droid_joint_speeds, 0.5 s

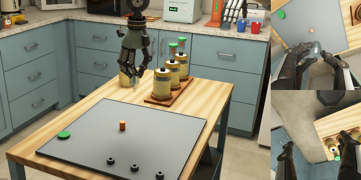R joints -36 135 38 111 -69 29 55, 492 -322 333, 0 0 -100, 0 100 0, 126, tips 0 -75 145, 23 74 147, 0 74 147, -23 74 147. L joints 118 53 -123 103 -77 13 -145, 518 344 240, 0 1 -100, -21 -98 -1, 26, tips 0 21 144, 23 -17 147, 0 -22 146, -23 0 143. Torso joints 841. Base. Camera -146 1094 615, 61 -68 -40, -74 -67 1

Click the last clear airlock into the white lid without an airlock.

[0.01, 0.00, 0.00, 0.00, 0.00, 0.00, 0.00, 0.00, 0.000, 0.000, 0.000, 0.000, 0.000, 0.000, 0.000, 0.000, 0.000, 0.000, 0.000, 0.000, -0.03, -0.61, 0.02, -0.23, 0.17, 0.22, 0.09, 0.92, 0.000, 0.000, 0.000, 0.000, 0.000, 0.000, 0.000, 0.000, 0.000, 0.000, 0.000, 0.000, -0.002, 0.000, 0.000, 0.000]
